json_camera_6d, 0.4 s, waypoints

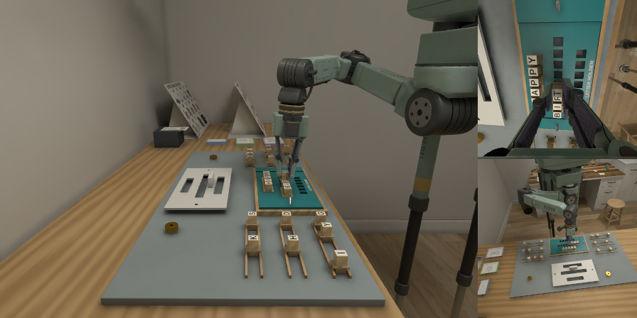R 123 28 788, -5 95 30, 100 5 -1, 17. Base. Camera 340, -2 -95 -30
{"arm": {"position": [0.123, 0.028, 0.788], "rotation": [0.021, -0.297, 0.955, 0.999, 0.054, -0.006], "gripper": 0.017}, "base": [0.000, 0.000, 0.000]}

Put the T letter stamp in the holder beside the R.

{"arm": {"position": [0.123, 0.031, 0.788], "rotation": [0.023, -0.296, 0.955, 0.998, 0.055, -0.007], "gripper": 0.012}, "base": [0.000, 0.000, 0.000]}
